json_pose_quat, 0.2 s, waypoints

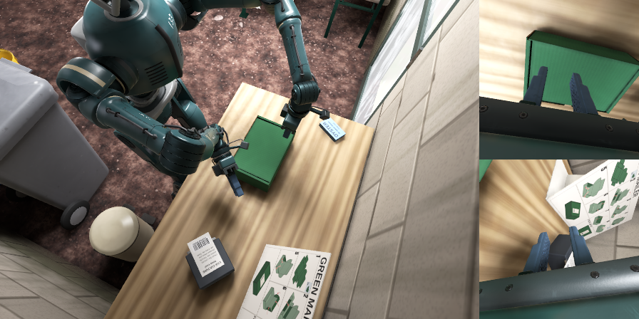R 456 -208 928, 71 -55 -43, 35 -25 90, 30. L 524 62 968, -7 1 -100, -4 -100 0, 34. Base. Camera 586 -478 1783, -19 40 -90, 91 42 0
{"right": {"position": [0.456, -0.208, 0.928], "rotation": [0.479, 0.757, 0.379, 0.232], "gripper": 0.030}, "left": {"position": [0.524, 0.062, 0.968], "rotation": [0.002, -0.999, 0.018, 0.034], "gripper": 0.034}, "base": [0.000, 0.000, 0.000]}

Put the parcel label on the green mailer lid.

{"right": {"position": [0.436, -0.261, 0.928], "rotation": [0.490, 0.743, 0.380, 0.252]}, "left": {"position": [0.525, 0.062, 0.967], "rotation": [-0.001, -0.999, 0.018, 0.037]}}
